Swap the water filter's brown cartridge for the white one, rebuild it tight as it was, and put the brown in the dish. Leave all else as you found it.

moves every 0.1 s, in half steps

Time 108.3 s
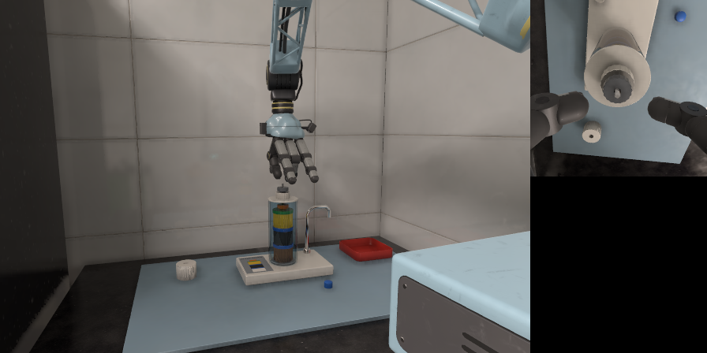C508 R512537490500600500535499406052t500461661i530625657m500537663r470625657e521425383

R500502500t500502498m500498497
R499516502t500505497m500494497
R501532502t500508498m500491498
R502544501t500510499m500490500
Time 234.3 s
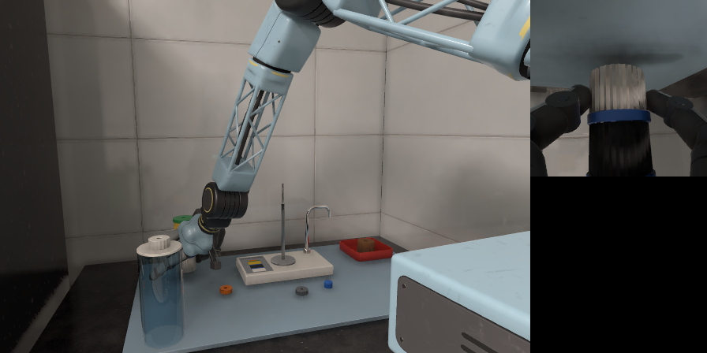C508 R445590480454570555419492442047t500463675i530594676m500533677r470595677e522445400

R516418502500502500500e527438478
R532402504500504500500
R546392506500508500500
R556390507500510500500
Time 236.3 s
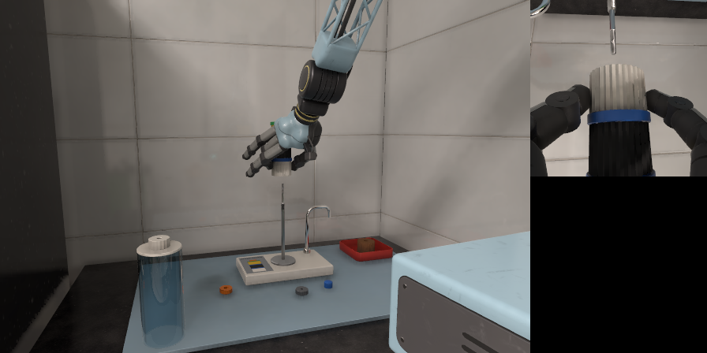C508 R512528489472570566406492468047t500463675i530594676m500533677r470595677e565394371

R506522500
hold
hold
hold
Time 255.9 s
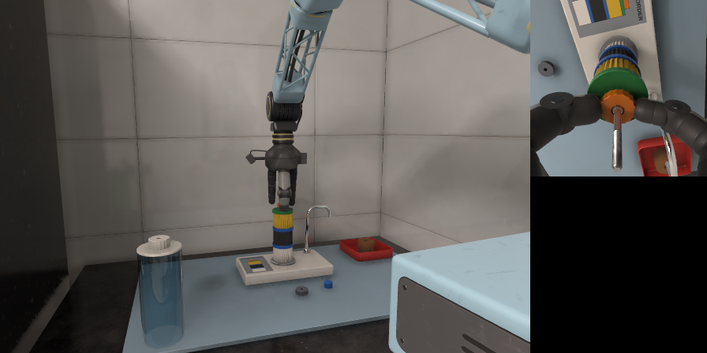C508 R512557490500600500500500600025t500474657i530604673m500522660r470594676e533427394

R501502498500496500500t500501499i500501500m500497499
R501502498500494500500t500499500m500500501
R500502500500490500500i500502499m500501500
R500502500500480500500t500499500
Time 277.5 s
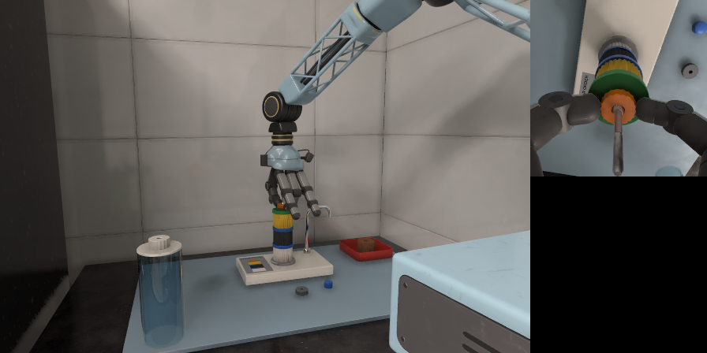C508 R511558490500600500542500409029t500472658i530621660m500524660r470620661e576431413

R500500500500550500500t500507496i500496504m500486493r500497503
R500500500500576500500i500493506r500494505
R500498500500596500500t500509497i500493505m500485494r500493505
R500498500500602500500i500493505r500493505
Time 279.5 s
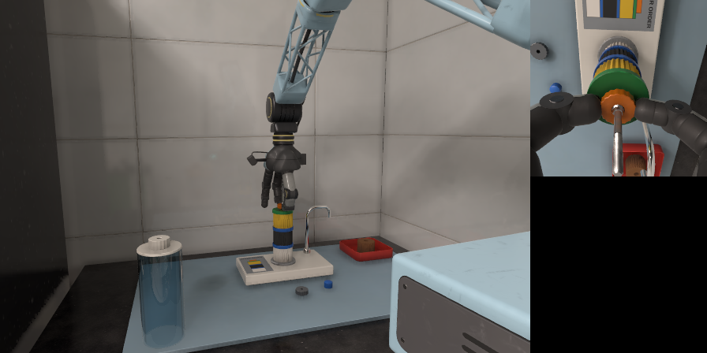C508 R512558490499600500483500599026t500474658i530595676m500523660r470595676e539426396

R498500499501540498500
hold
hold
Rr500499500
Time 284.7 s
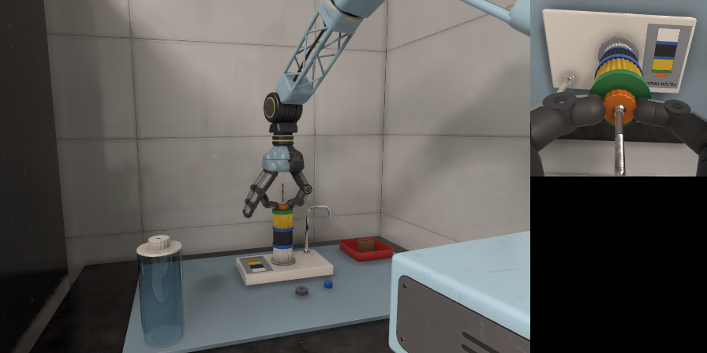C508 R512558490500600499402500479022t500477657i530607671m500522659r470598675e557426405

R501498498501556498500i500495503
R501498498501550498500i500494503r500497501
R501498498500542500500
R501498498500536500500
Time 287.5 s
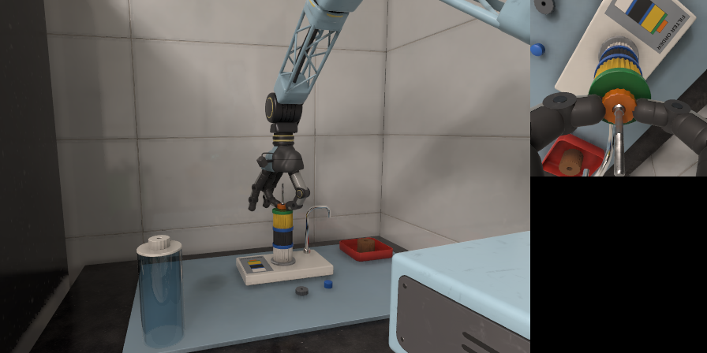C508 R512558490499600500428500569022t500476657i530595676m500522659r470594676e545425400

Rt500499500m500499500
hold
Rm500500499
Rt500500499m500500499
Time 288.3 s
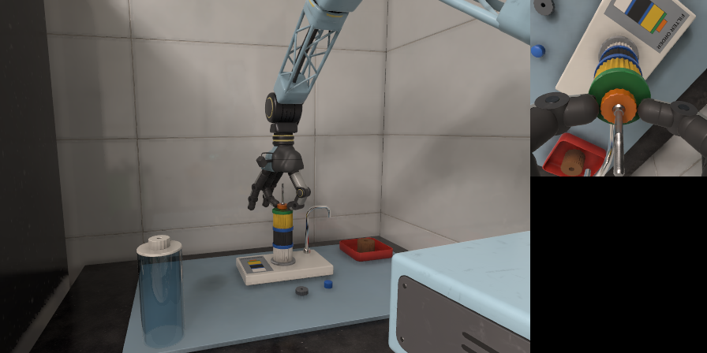C508 R512558490500600500429500570038t500469658i530603672m500529659r470602673e545425399

R500458500t500488507i500520488m500512507r500517490
R501424498t500491509i500516489m500509509r500514490
R501398498i500510492r500512491
R497392495i500506494
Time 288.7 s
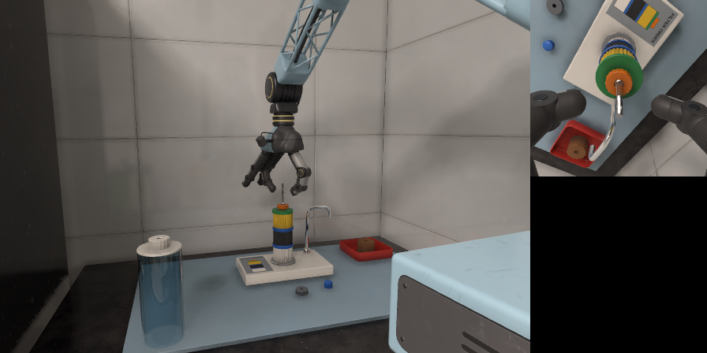C508 R512542490499600500429499570060t500458666i530621660m500541668r470621660e547419395

R489402487500496500500i500504496r500506495
R470418463500484500500
R451432437500470500500i500503497
R433454416500454500500i500503497
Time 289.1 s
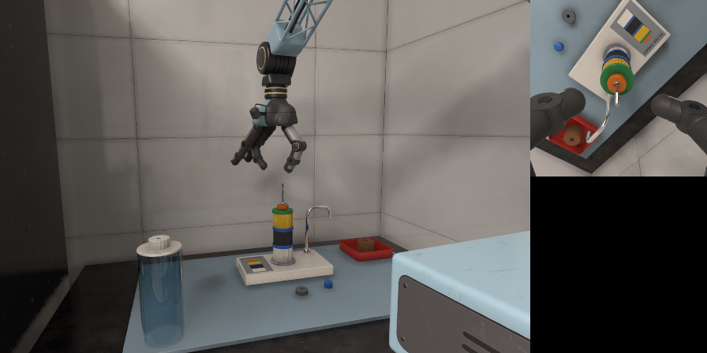C508 R505526481499600501420499559060t500457668i530620661m500541669r470624657e549410386

R427476408500444500500
R424500405498436499500i500503497
R424514403500434500500i500503497
R424526405499432502500i500503497
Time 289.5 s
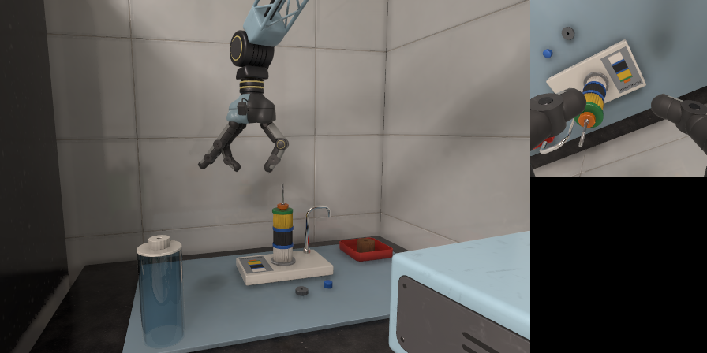C508 R491526465499600500403499525060t500458667i530618663m500541669r470624657e548404378

R426528406499432502500i500503497
R427530408498430501500i500503497
R425532408499430502500i500504496
R426536406499430502500
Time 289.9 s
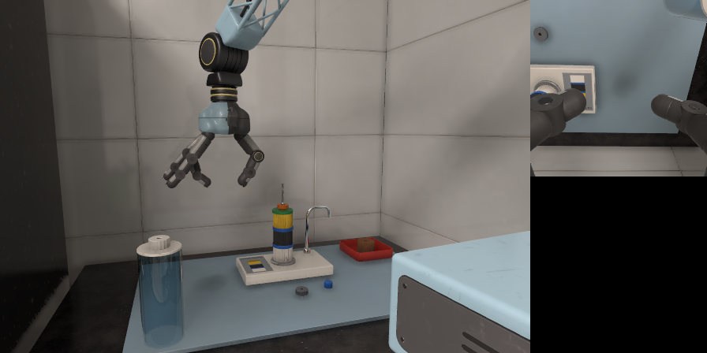C508 R474533444498600500405498470060t500458667i530615665m500541669r470624657e546403375

R426536406499432502500i500506495
R427538408498434501500e470510496
R429540411498436501500
R429544411498448501500i500505496
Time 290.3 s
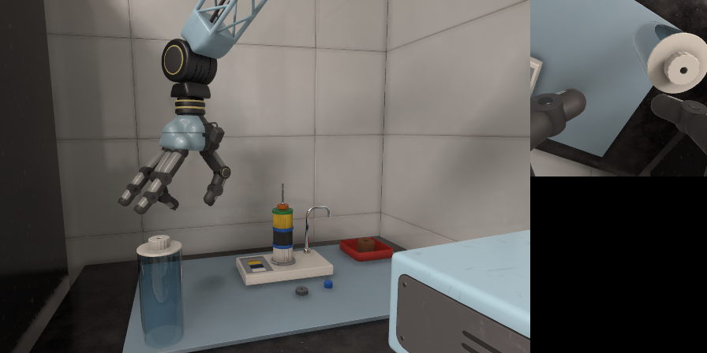C508 R460541425498600498428497431060t500458667i530618663m500541669r470624657e540405374

R435546417499464502500i500505496
R451540437499482502500i500505496
R470528459i500505496
R487514480
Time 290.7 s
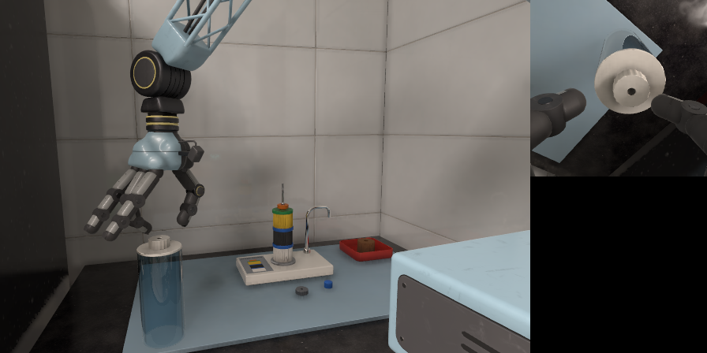C508 R451548414498600497437497423060t500458667i530623658m500541669r470624657e533408373

R496504493499500502500
hold
Ri500502498
hold
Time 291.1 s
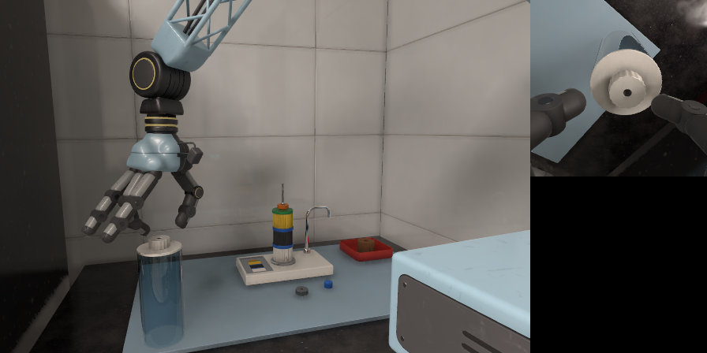C508 R450549413497600497437496423060t500458667i530623659m500541669r470624657e533408373

R495500495
R487500486
R484500483i500503497
R490498489
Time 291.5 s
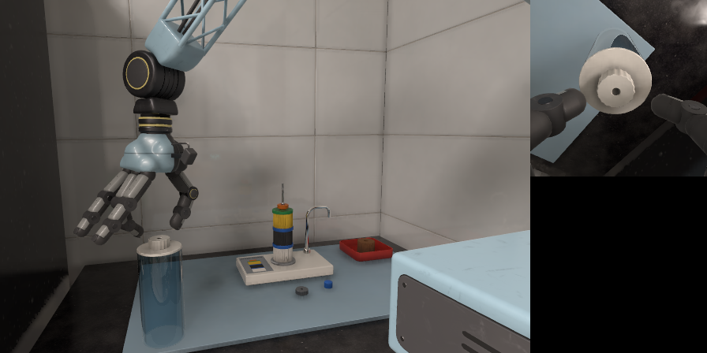C508 R448549411497600497437496423060t500458667i530623659m500541669r470624657e532408372

hold
hold
hold
R500518500t500501497i500502498m500498497
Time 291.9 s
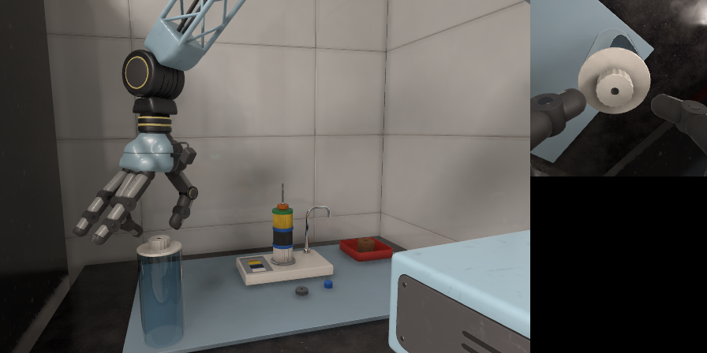C508 R448548411497600497437496423060t500458667i530622659m500541669r470624657e532408372

R502534501500498500500t500505492m500494492
R502546501t500508491m500491492
R500542500t500510494m500490495
R502526499m500490498
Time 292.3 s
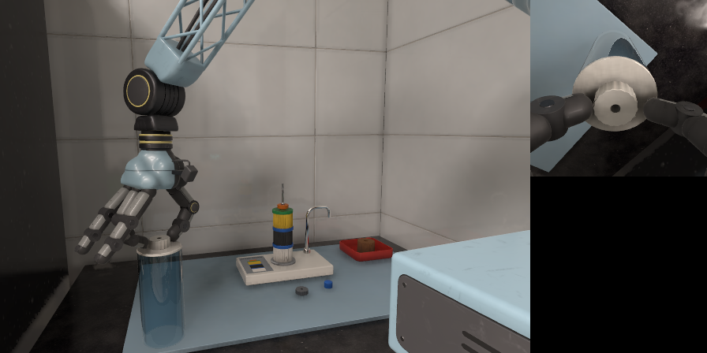C508 R448557411498600497437496422041t500466658i530621660m500531661r470624657e529412375

Rt500505499m500494499
R500500500t500493506m500495499
Rt500494505i500502498m500496498r500498502
Rt500499503i500499501m500492496r500494505
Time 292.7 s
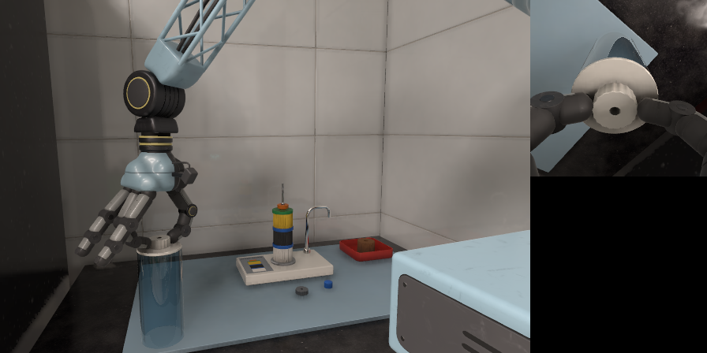C508 R448557411497600497437496422037t500465660i530621660m500525659r470624658e529412375

R502502501t500504501i500495504m500490495r500493506
Ri500492506m500492497r500492506
Rt500506496i500491506m500491497r500492506
R500500500t500508494i500492506m500488497r500492506
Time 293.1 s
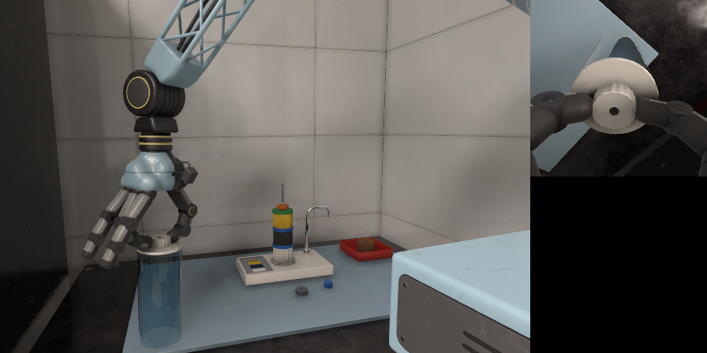C508 R448557411498600498437497422034t500466660i530612667m500523658r470614665e529412374

R500492500i500492505r500492505
R502478501t500508495i500492505r500492505
R502468501i500496502m500488496r500492505
R500474500i500495503r500492505
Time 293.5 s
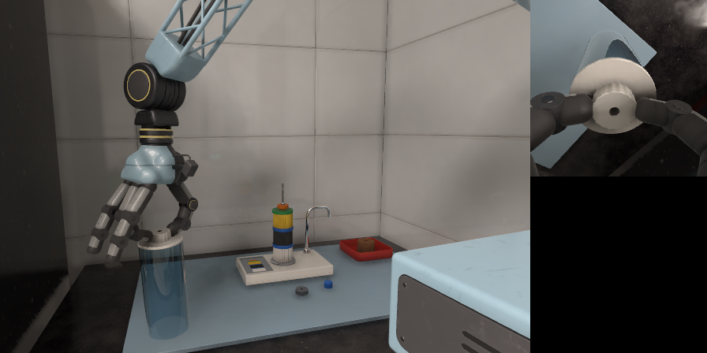C508 R448553411497600497437496422033t500467658i530605672m500523660r470605671e530410374

R500486500i500495502r500492505
Rt500507497r500493504
hold
Ri500495502
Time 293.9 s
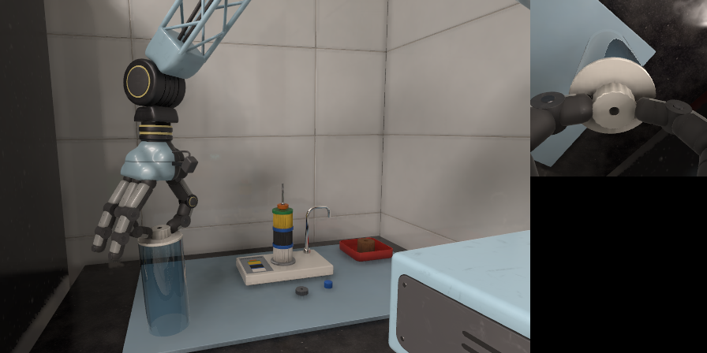C508 R448552411497600497437496422033t500467658i530599674m500523660r470598676e531410373

R500494500
R500486500
R503466503
R508446510
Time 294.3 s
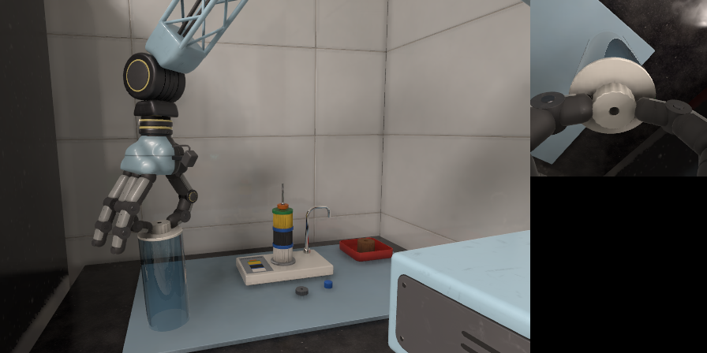C508 R449548411497600497437496422033t500467658i530595676m500523660r470597676e532409373

R517426523
R530414537
R540408550498500499500
R549408558
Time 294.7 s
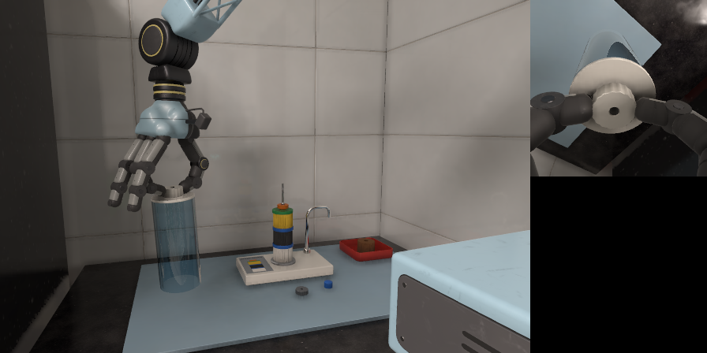C508 R455531419497600497437496422033t500467658i530595676m500523660r470597676e540403370

R553410566
R556416569498502499500
R557418573
R559422574498500501500
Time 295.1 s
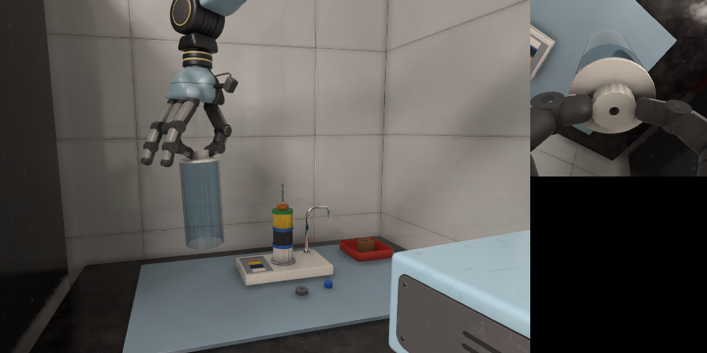C508 R466514433497600496437495422033t500467658i530595676m500523660r470597676e550398370

R559424574
R561426574
R560426576498500499500
R560426576
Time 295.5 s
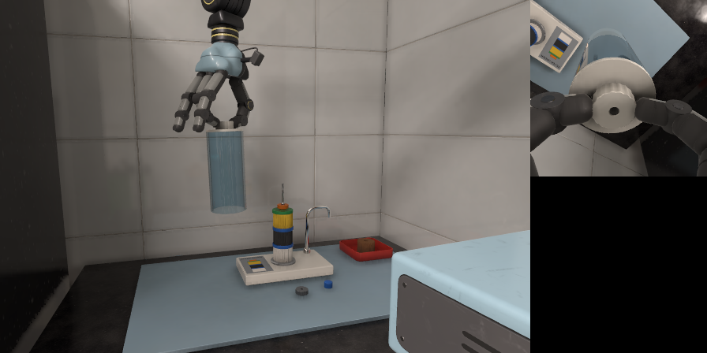C508 R478499448496600495438493422033t500467658i530595676m500523660r470597676e558397372

R560426576m500487494r500499500
R560428576
R560430578500500500500
R565438582498500501500r500498500
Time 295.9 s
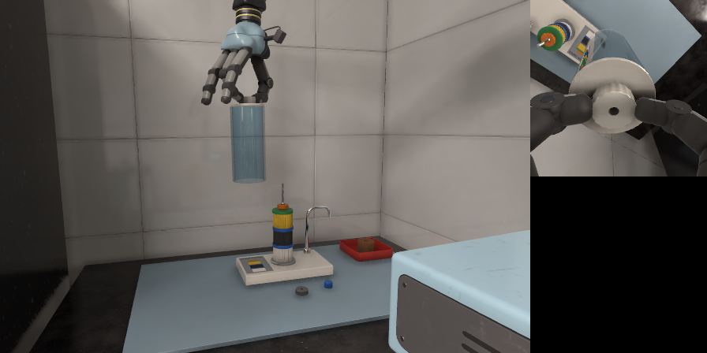C508 R490485463495600494438492422033t500467658i530595676m500523660r470596676e563398376

R569450584e512522534
R568466586
R565490583
R562512579500502500500
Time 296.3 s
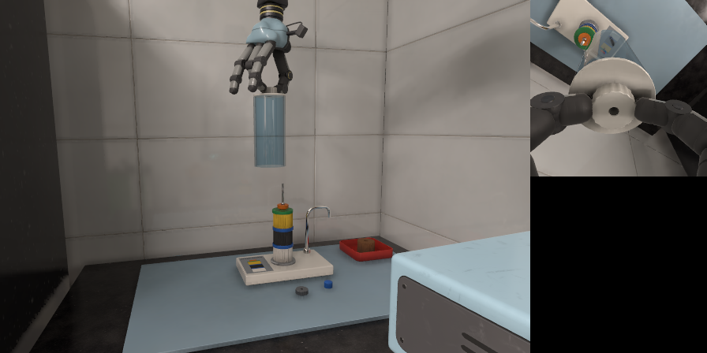C508 R504480480495600493438491422033t500466658i530595676m500523660r470594676e565403384

R555530566
R539540548
R522540527
R510534511
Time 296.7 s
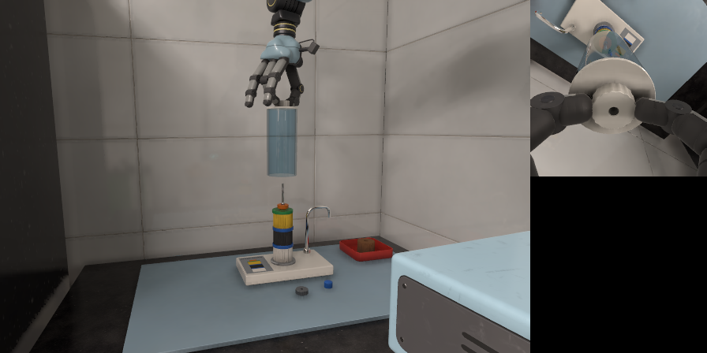C508 R511488489494600492437491423033t500466658i530595676m500523660r470594676e567408391

R503520503
R500508500
hold
hold
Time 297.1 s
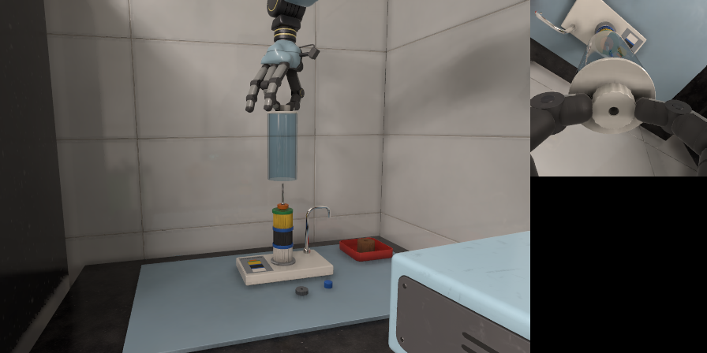C508 R511490489494600493437491423033t500466658i530595676m500523660r470594676e568409392

R501510498
R501526498
R500556500
R499578502
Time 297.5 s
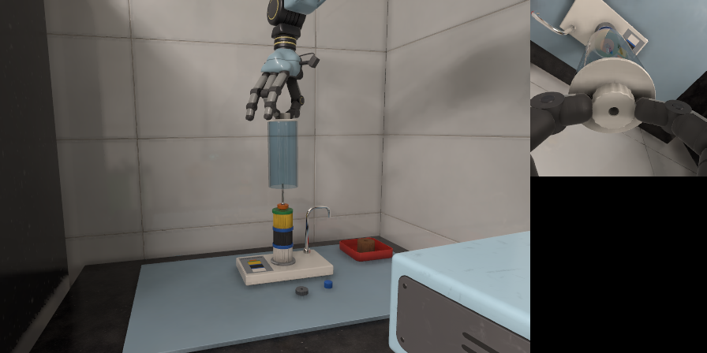C508 R511497489495600493437491423033t500466658i530595676m500523660r470594676e568409392

R500600500
R501610498
R501614498
R500612500
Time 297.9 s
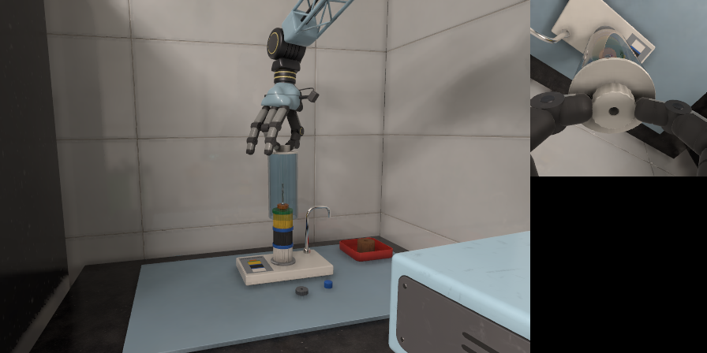C508 R511517489495600493437491423033t500466658i530595676m500523660r470594676e567414397

R500602500
R501588498
R501562498
R501542498
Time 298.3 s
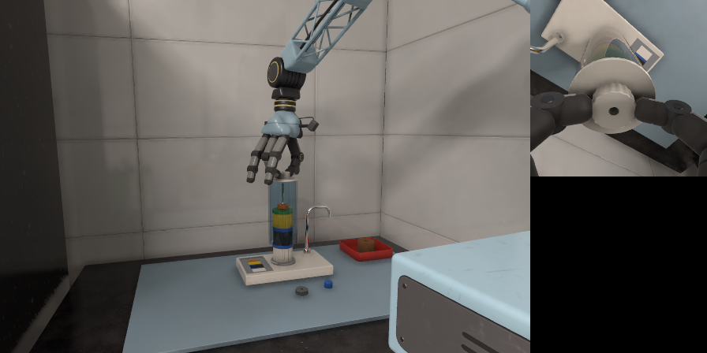C508 R511536489495600493437491423033t500466658i530595676m500523660r470594676e566419402

R500526500
R500520500
R500510500
hold
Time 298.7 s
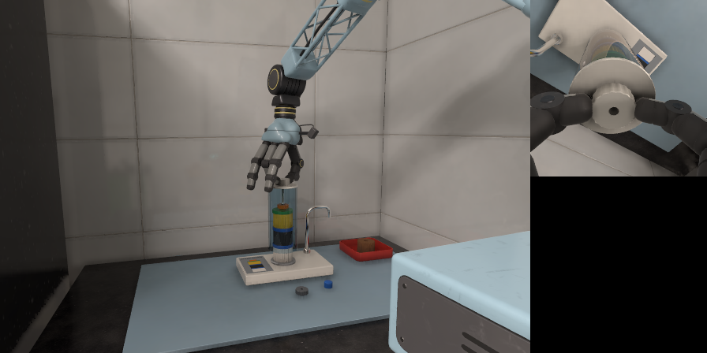C508 R511540489494600493437491423033t500466658i530595676m500523660r470594676e566421403

hold
hold
hold
R500508500
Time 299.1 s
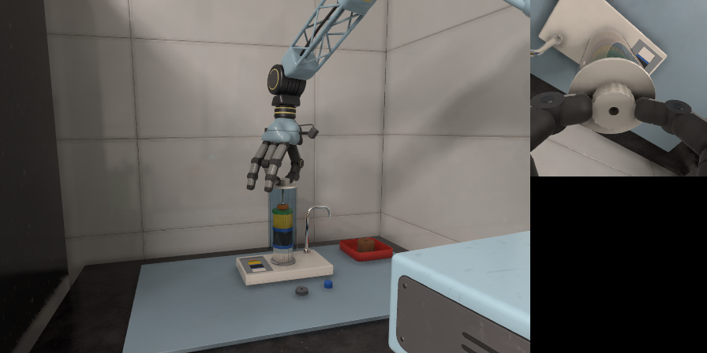C508 R511540489494600493437491423033t500466658i530595676m500523660r470594676e566421403

R500518500
R500532500
R500538500
R501532498502500499500
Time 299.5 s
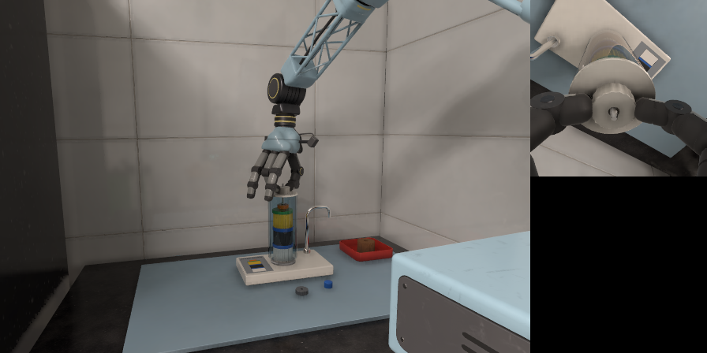C508 R511546489495600493437491423033t500466658i530595676m500523660r470594676e565423405

R501520498
R500510500
R500510500
Rt500507498m500487493
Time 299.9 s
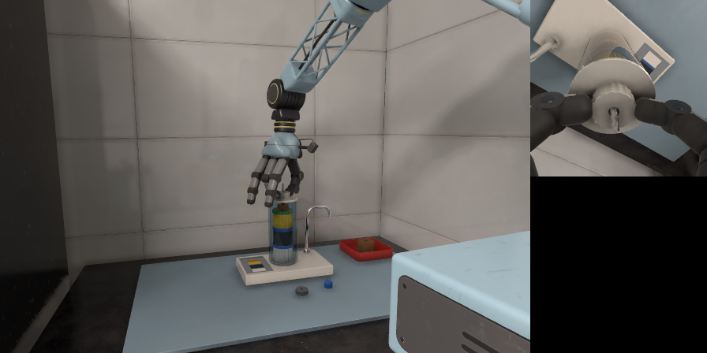C508 R511550489495600494437492423033t500466658i530595676m500523660r470594676e565424406

hold
hold
hold
R502502501t500505499m500490496
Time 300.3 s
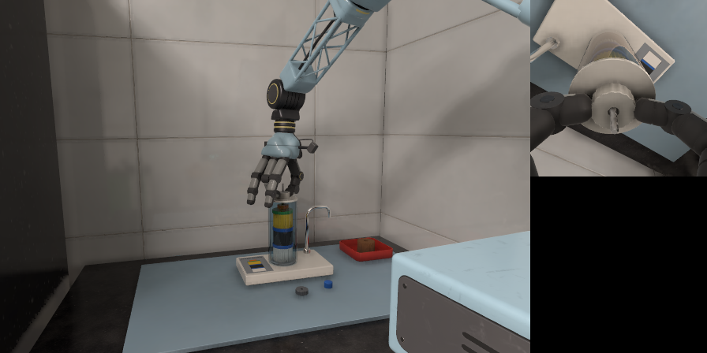C508 R511550489495600494437492423033t500466658i530595676m500523659r470594676e565424406

R502502501500502500500t500502500m500497499
Rt500499500m500500501
R500502500m500501500
Rt500499500
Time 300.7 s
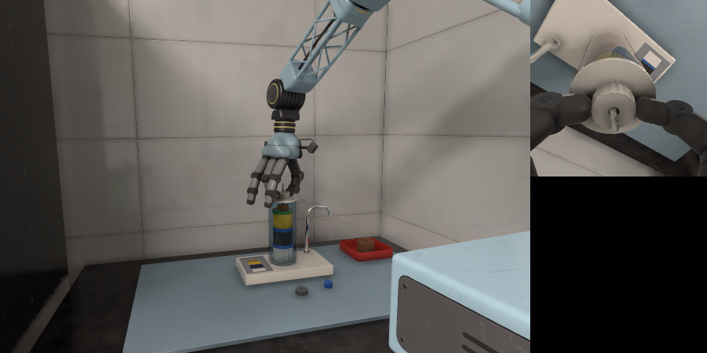C508 R511550489495600494436493423036t500465658i530595676m500524660r470594676e564424405

Rt500499500m500500499
Rt500497500i500504498m500503500r500504498
R500498500t500493503i500512494m500510500r500513494
R500484500t500492505i500520489m500513501r500516491
